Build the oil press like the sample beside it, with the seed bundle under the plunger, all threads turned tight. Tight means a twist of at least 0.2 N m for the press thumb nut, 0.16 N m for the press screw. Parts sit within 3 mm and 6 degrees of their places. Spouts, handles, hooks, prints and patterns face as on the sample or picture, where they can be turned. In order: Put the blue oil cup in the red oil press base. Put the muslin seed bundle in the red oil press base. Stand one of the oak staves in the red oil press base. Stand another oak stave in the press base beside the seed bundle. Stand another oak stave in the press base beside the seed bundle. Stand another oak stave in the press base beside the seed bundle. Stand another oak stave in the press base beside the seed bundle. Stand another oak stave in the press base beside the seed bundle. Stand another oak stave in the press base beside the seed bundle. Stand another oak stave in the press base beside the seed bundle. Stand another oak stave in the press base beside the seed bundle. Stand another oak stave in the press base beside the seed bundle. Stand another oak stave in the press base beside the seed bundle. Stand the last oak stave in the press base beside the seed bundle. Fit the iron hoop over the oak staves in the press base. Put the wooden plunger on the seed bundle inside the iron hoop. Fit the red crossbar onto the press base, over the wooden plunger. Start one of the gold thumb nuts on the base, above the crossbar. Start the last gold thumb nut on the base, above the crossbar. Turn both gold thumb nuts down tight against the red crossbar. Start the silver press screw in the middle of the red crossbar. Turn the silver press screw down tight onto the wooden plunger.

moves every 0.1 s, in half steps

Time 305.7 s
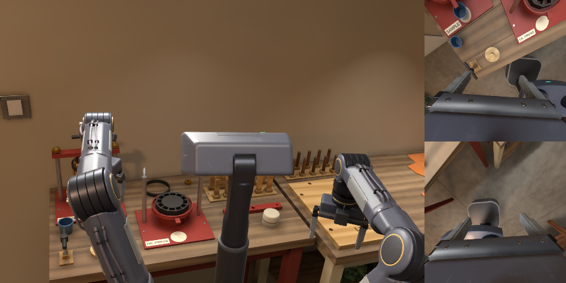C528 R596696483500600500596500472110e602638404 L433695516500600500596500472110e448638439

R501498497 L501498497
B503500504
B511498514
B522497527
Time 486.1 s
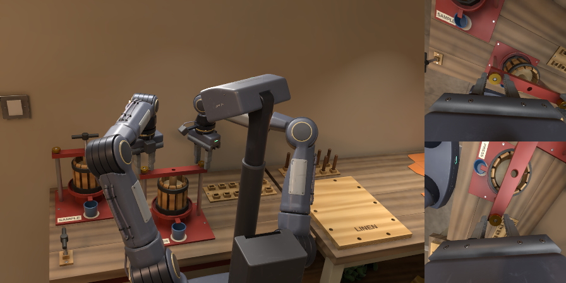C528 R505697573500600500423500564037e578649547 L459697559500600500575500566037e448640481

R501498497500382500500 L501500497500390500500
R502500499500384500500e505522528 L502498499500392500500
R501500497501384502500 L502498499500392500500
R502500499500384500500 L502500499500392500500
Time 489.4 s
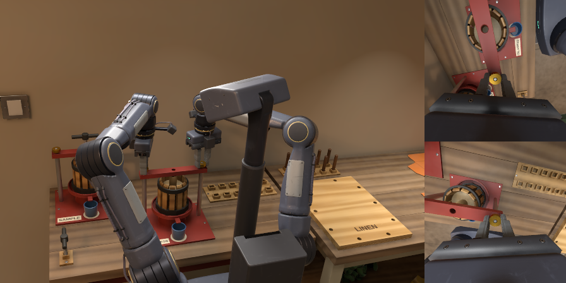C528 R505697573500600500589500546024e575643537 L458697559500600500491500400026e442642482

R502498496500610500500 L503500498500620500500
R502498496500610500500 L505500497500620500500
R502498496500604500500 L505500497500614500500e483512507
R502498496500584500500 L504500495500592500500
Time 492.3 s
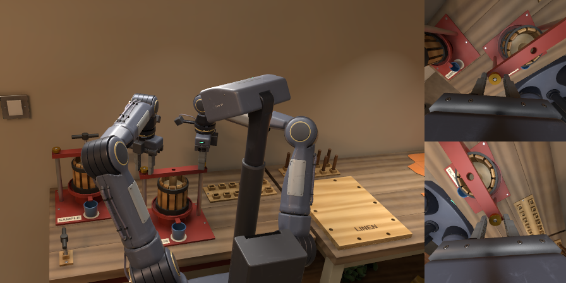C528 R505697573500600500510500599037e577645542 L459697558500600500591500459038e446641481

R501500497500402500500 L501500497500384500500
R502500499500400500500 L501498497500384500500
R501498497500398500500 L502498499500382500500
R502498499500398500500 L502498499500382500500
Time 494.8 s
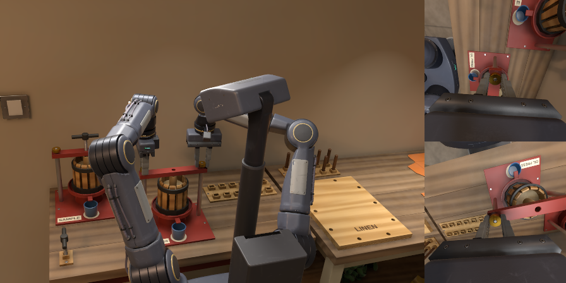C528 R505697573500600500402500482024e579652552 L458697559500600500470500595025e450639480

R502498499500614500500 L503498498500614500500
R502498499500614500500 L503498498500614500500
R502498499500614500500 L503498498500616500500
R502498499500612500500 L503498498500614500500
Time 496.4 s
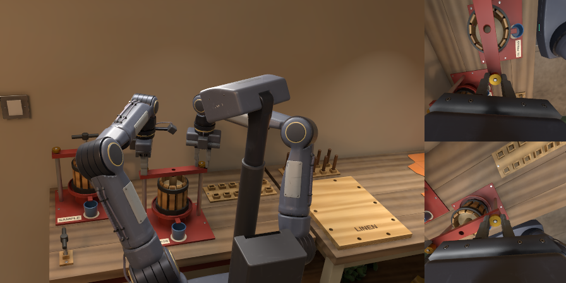C528 R505697573500600500599500485024e574641535 L459697559500600500497500400025e442642482

R502498496500568500500 L502498496500570500500
R502498496500556500500 L502498496500556500500
R502498496500552500500 L502498496500554500500
R502498496500550500500 L502498496500550500500
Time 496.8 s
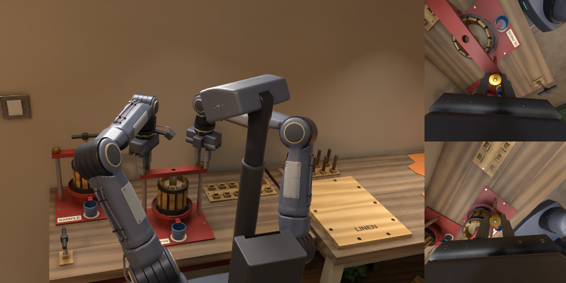C528 R505697573500600500584500446025e573641533 L459697559500600500457500410026e441643482

R501498497500548500500 L502498496500548500500
R501498497500544500500e499500503 L501498497500544500500
R502498499500540500500 L501498497500540500500
R502498499500534500500 L502500499500534500500
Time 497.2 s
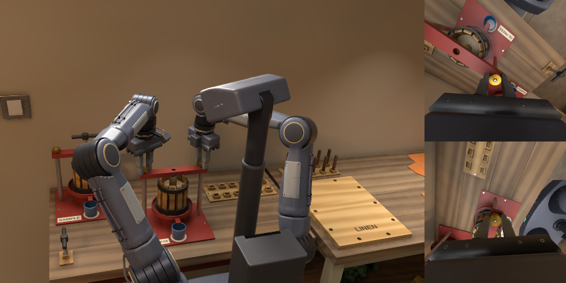C528 R505697573500600500567500425026e572640533 L459697558500600500433500425027e440643482

R503498498500526500500 L502500499500526500500
R503498498500516500500 L502500499500516500500
hold
hold
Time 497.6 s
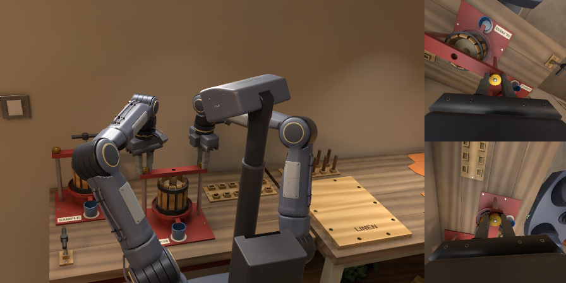C528 R505697573500600500557500418026e572640532 L459697558500600500425500434026e440644483

L502498499501514502500
L502498499501530502500
L502498499500534500500
L502500499500532500500
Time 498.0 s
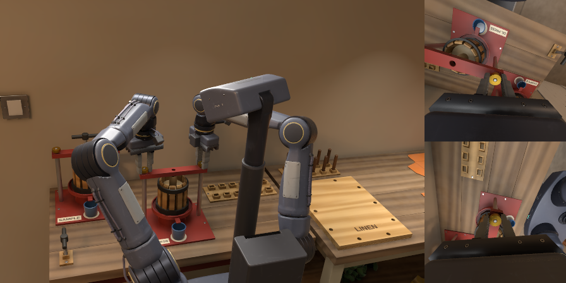C528 R505697573500600500557500418026e572640532 L459697558500600500413500450025e439644483

L502500499500526500500
L502500499500522500500
L502498499500514500500
hold
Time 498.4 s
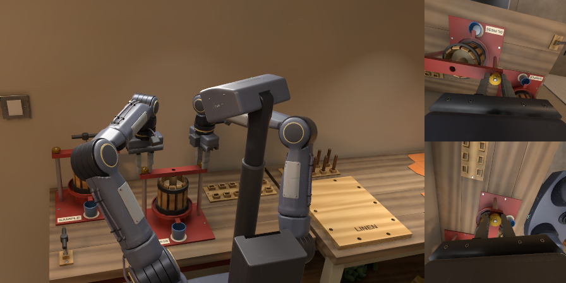C528 R505697573500600500557500418026e572640532 L458697558500600500408500461025e439644483

hold
L502498499500518500500
L502498499500534500500
L503498498500538500500
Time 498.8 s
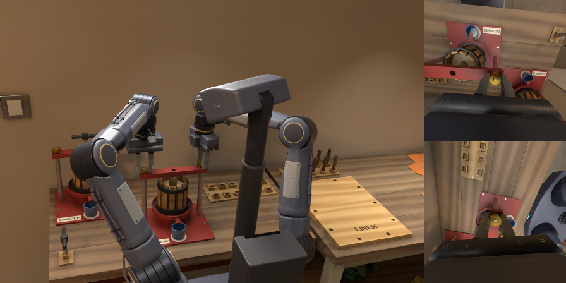C528 R505697573500600500557500418026e572640532 L458697559500600500404500471025e438644483

L503498498500536500500
L503500498500530500500
L502500499500522500500
L503500498500512500500
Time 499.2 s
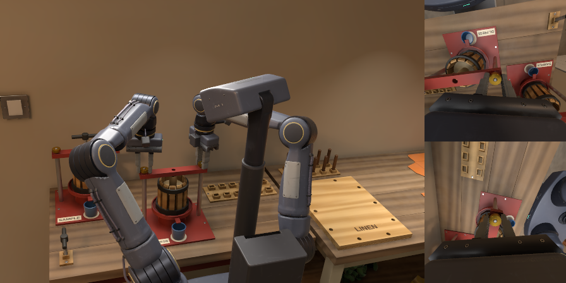C528 R505697573500600500557500418026e572640532 L458697559500600499400500492026e438645484

hold
hold
L503498498500502500511
hold
hold
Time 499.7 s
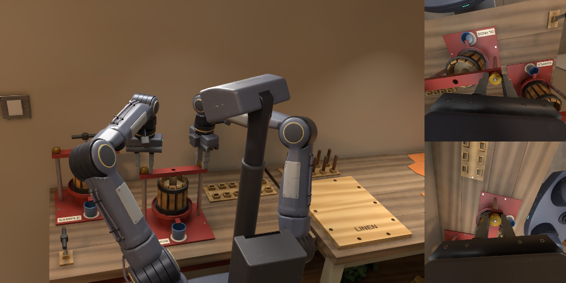C528 R505697573500600500557500418026e572640532 L459697558500600499400500494036e438645484

hold
hold
hold
L501500497500474500500
L501500497501426502500e503498498
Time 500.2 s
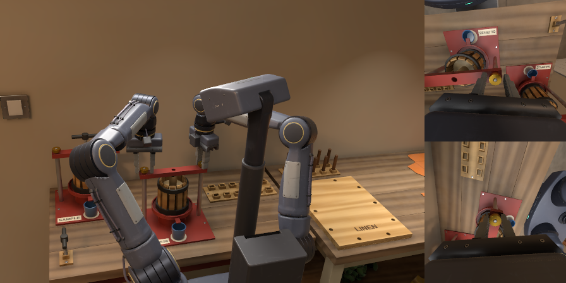C528 R505697573500600500557500418026e572640532 L458697558500600499402500479037e438645483

L502498499501392502500
L502498499500382500500
L503498498500382500500
L502498499500380500500
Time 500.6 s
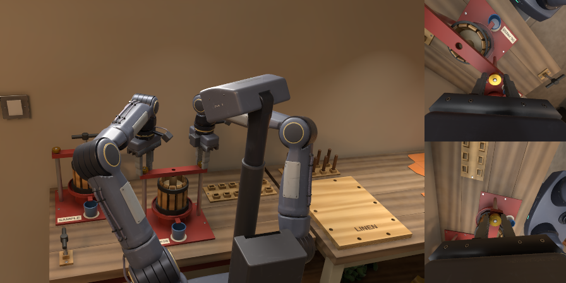C528 R505697573500600500557500418026e572640532 L459697558500600499454500411037e440643483

L502498499500392500500
L502498499501418502500
L503498498501448502463
L503500498500478500500
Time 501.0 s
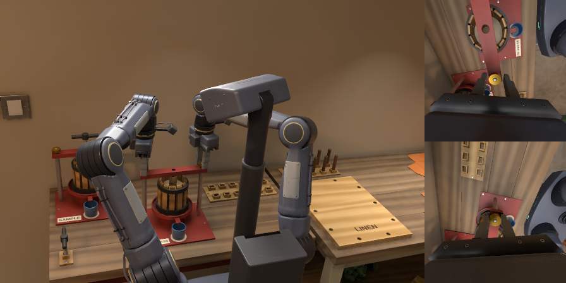C528 R505697573500600500557500418026e572640532 L459697558500600500505500400037e442642482

hold
L502498499500500500500
hold
hold
L501498497500508500500
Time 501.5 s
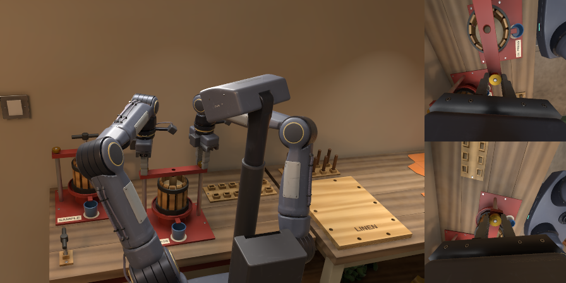C528 R505697573500600500557500418026e572640532 L459697559500600500505500400026e442642482

L501498497500524500500
L501498497500534500500
L503498498500536500500
L503498498500530500500
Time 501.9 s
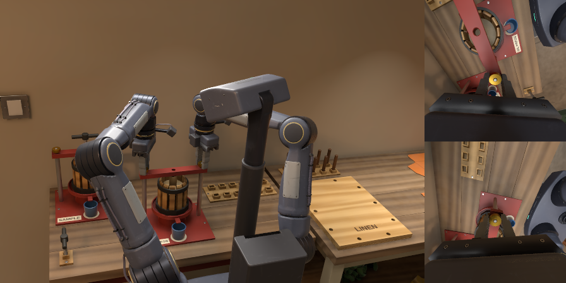C528 R505697573500600500557500418026e572640532 L458697559500600500486500401026e442642482

L502498496500524500500
L502498496500516500500
hold
hold
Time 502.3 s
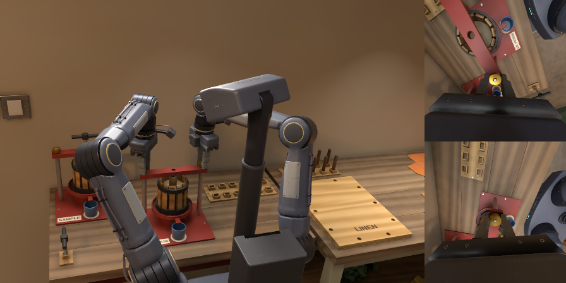C528 R505697573500600500557500418026e572640532 L459697559500600500473500404025e442643482

L502498496500516500500
L502498496500530500500
L501498497498534501500
L501498497498532501500
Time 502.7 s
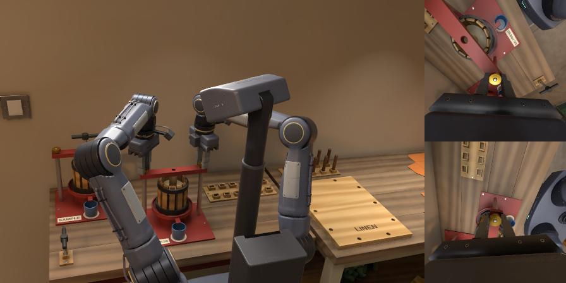C528 R505697573500600500557500418026e572640532 L458697559500600500458500409025e441643482

L503498498500528500500
L503498498500524500500
hold
hold
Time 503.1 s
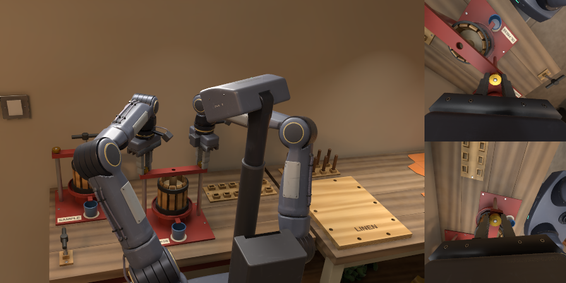C528 R505697573500600500557500418026e572640532 L459697558500600499445500417026e441643483

hold
L501498497501518502500
L501498497501534502500
L503498498500536500500
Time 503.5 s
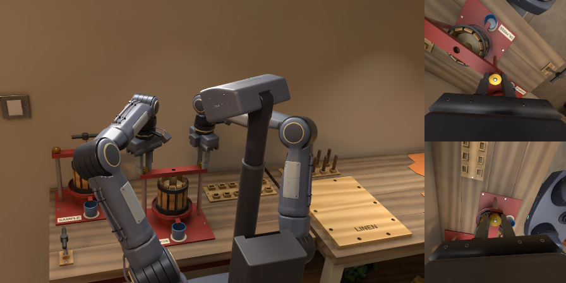C528 R505697573500600500557500418026e572640532 L458697559500600500433500426027e440643482

L503498498500534500500
L502498499500528500500
L502500499500522500500
L502500499500512500500
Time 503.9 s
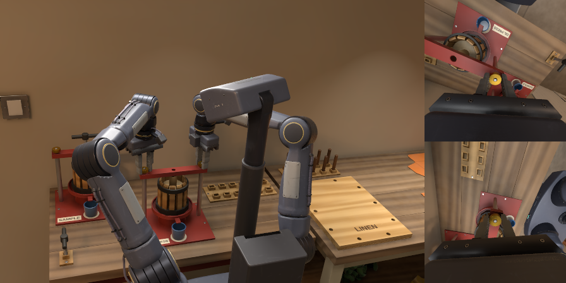C528 R505697573500600500557500418026e572640532 L458697559500600500421500439026e440644483

hold
hold
L503498498500516500500
L503498498500532500500
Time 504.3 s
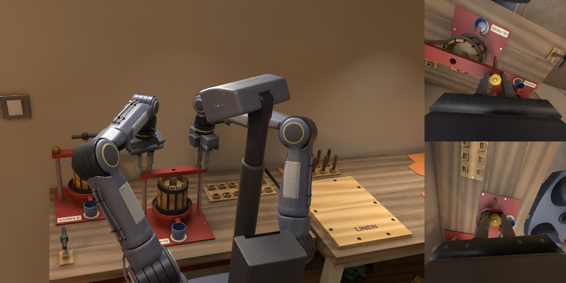C528 R505697573500600500557500418026e572640532 L459697558500600500415500447026e440644483

L502498499500534500500
L502500499500532500500
L502500499500526500500
L503498498500520500500e491506504
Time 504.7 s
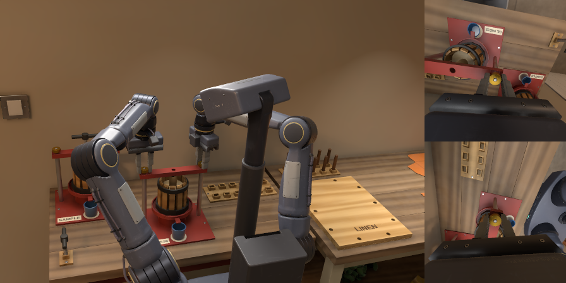C528 R505697573500600500557500418026e572640532 L458697559500600500407500464025e439644483

hold
hold
L503498498500504500500
hold
L503498498500506500500
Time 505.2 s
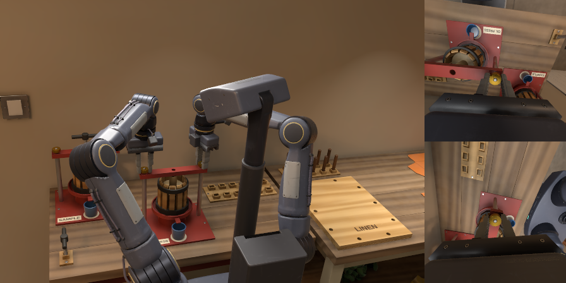C528 R505697573500600500557500418026e572640532 L458697559500600500405500469025e438645483

L503498498500518500500
L502498499500532500500
L502500499500536500500
L502500499500534500500
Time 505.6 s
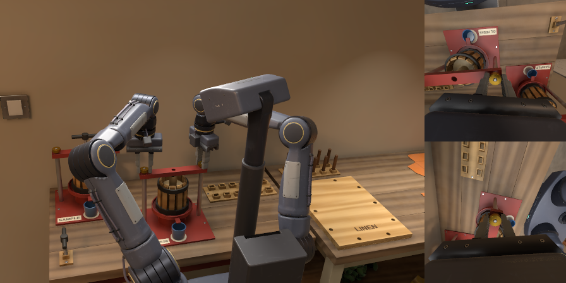C528 R505697573500600500557500418026e572640532 L458697558500600499401500488026e437645484

L503498498500528500500
L503498498500522500500
L502498499502512499500
hold
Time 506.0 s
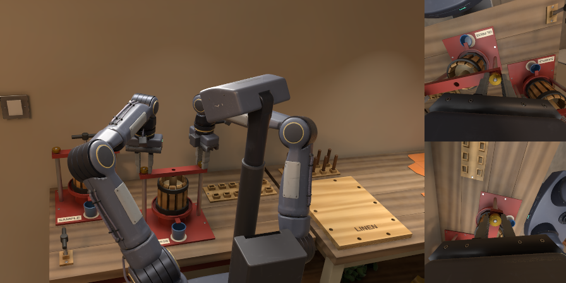C528 R505697573500600500557500418026e572640532 L458697558500600500400500501026e437645484

L502498499500502500500
hold
hold
L502498499501500502511
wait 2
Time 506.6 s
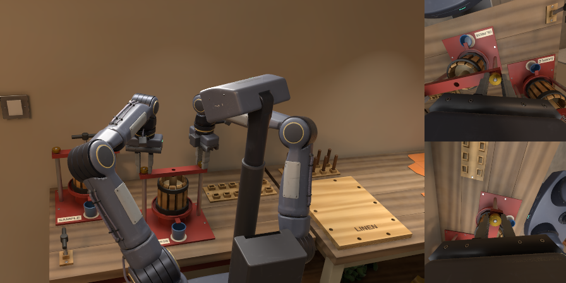C528 R505697573500600500557500418026e572640532 L458697558500600500400500501026e437645484

hold
hold
hold
L503500498500492500500
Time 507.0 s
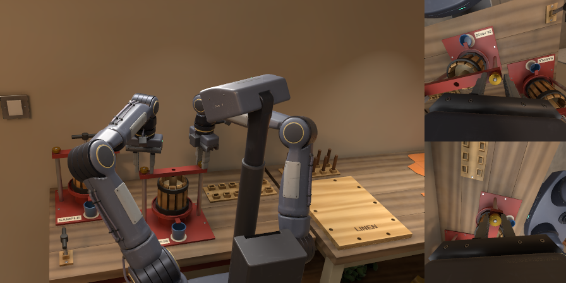C528 R505697573500600500557500418026e572640532 L458697559500600500400500502037e437645484

L503500498500452500500
L503498498500406500500
L502498499500386500500
L502498499500382500500
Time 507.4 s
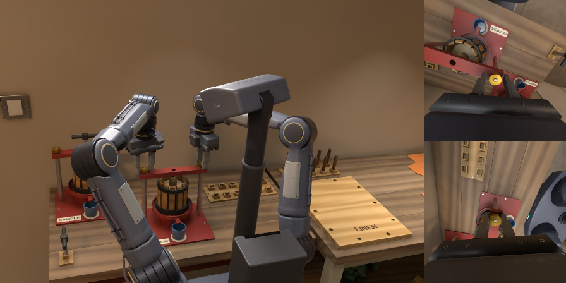C528 R505697573500600500557500418026e572640532 L459697558500600500416500446037e439644483

L502498499500380500500
L503498498501386502500
L502498496501408502500
L501498497500432500463
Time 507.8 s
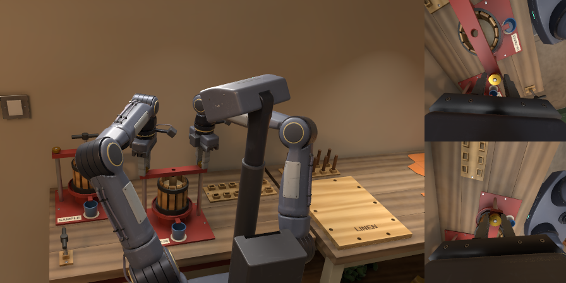C528 R505697573500600500557500418026e572640532 L459697558500600500488500401037e442642482

L502500499500464500500
L502500499500488500500
L503498498
L503498498500502500500
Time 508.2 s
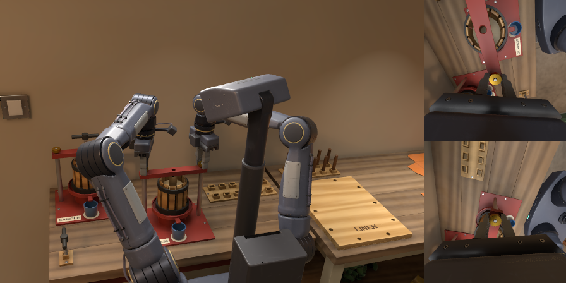C528 R505697573500600500557500418026e572640532 L458697559500600500498500400026e442642482

L503498498500516500500
L503498498500530500500
L502498496500534500500
L501498497500534500500
